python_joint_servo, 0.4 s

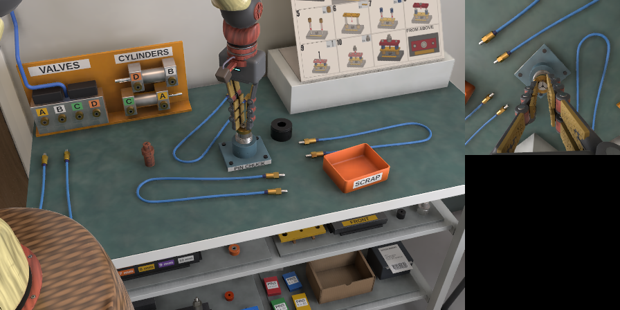R joints 55 45 29 64 0 42 -2, 430 -577 958, 0 0 -100, 80 60 0, 16. Torso joints 405. Camera -434 -155 1651, 70 -32 -64, -44 -90 -3
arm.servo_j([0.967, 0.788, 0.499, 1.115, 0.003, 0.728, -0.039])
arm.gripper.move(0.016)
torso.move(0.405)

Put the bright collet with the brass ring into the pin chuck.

arm.servo_j([0.967, 0.789, 0.498, 1.114, 0.002, 0.731, -0.039])
arm.gripper.move(0.026)
